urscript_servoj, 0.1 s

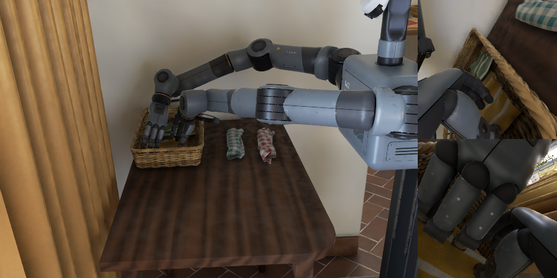R joints 83 59 -109 49 -16 58 62, 710 -279 61, 33 -2 -94, 1 100 -2, 36, tips 17 21 123, 26 73 124, 6 73 124, -15 74 121. L joints 96 5 -91 57 99 -31 -25, 620 -275 62, 36 -6 -93, 1 100 -6, 36, tips 17 -20 124, 26 -73 125, 6 -73 125, -15 -73 121. Torso joints 512. Base. Camera 538 1063 648, -1 -92 -40, -100 3 -4
servoj([1.4439, 1.0238, -1.8970, 0.8512, -0.2766, 1.0114, 1.0892]) # right
rq_move(160) # right
set_thumb([0.017, 0.021, 0.123]) # right
set_index([0.026, 0.073, 0.124]) # right
set_middle([0.006, 0.073, 0.124]) # right
set_ring([-0.015, 0.074, 0.121]) # right
servoj([1.6828, 0.0800, -1.5860, 1.0002, 1.7229, -0.5364, -0.4434]) # left
rq_move(159) # left
set_thumb([0.017, -0.020, 0.124]) # left
set_index([0.026, -0.073, 0.125]) # left
set_middle([0.006, -0.073, 0.125]) # left
set_ring([-0.015, -0.073, 0.121]) # left
set_torso([0.512])
set_base([0.000, 0.000, 0.0000])

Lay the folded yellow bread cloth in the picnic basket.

servoj([1.4310, 1.0202, -1.8940, 0.8506, -0.2740, 1.0033, 1.0804]) # right
rq_move(159) # right
set_thumb([0.017, 0.020, 0.123]) # right
set_ring([-0.015, 0.073, 0.121]) # right
servoj([1.6827, 0.0615, -1.6005, 0.9733, 1.7487, -0.5262, -0.4638]) # left
set_index([0.025, -0.073, 0.125]) # left
set_ring([-0.014, -0.073, 0.121]) # left
